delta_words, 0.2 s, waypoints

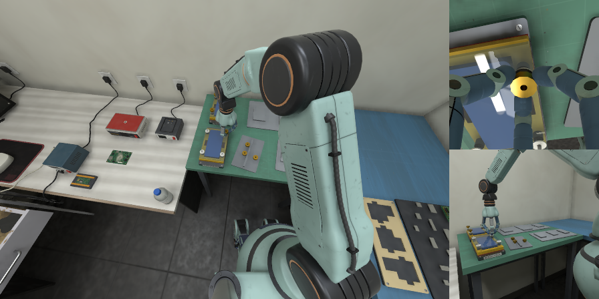R 8 613 449, 0 100 0, 65 0 -76, 19, tips 0 -18 147, 14 9 146, -16 8 146. Base. Camera 1503, 0 87 49, 100 0 0

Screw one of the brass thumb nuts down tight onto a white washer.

R left 1 near 1 ccw 50 open 7t500497500i503501500m498503500 B500500500
